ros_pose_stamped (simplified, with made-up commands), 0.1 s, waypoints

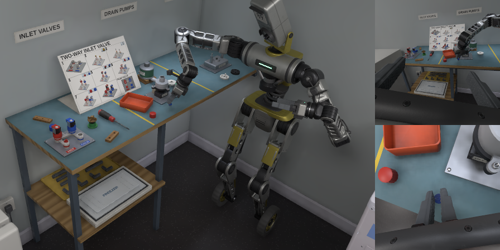R 401 -354 49, 23 -38 -90, -85 -52 0, 12. L 389 229 304, 28 -96 -7, -91 -25 -34, 110. Base. Camera 1780 837 1154, -65 -50 -57, -65 75 8
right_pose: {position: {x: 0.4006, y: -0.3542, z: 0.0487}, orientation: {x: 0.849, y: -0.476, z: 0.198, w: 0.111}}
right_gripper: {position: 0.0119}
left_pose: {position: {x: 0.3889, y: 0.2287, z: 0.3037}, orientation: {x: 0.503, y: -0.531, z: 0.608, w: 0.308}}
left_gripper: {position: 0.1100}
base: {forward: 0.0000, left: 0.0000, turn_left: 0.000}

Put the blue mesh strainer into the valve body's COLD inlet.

right_pose: {position: {x: 0.4201, y: -0.3663, z: 0.1100}, orientation: {x: 0.784, y: -0.580, z: 0.177, w: 0.132}}
right_gripper: {position: 0.0078}
left_pose: {position: {x: 0.3882, y: 0.2289, z: 0.3036}, orientation: {x: 0.503, y: -0.531, z: 0.608, w: 0.308}}
base: {forward: -0.0006, left: 0.0000, turn_left: 0.000}
